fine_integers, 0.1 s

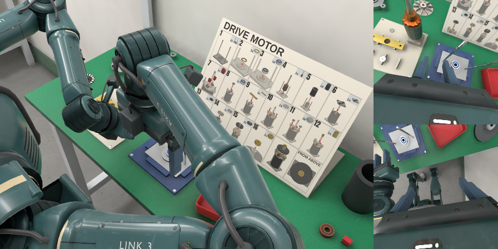R 293 -196 1073, 0 0 -100, 0 -100 0, 110. L 400 6 906, 69 11 -72, 16 -99 0, 36. Base. Camera 39 -546 1587, 48 49 -73, 72 -70 0
29273,-19646,107295,-31405,4,6,11000,40001,637,90650,-28542,-2255,-11519,3554,0,0,0

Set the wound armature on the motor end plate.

29275,-19625,107250,-31412,6,4,11000,42274,5237,92784,-28173,-3219,-11553,3554,-23,-11,1
